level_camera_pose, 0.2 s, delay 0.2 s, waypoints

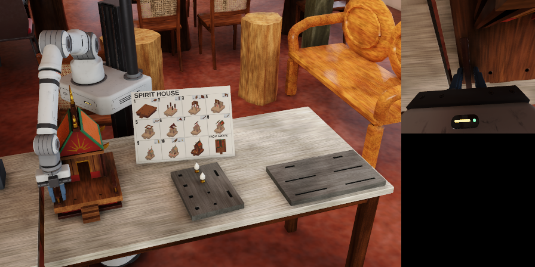R -527 1032 1266, 0 100 0, 96 0 29, 25. Base. Camera 1105, -1 52 85, 100 2 0
R368758566500600500596500529025 B500500500

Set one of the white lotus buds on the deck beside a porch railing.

R368745566501600500596499529025 B499500500
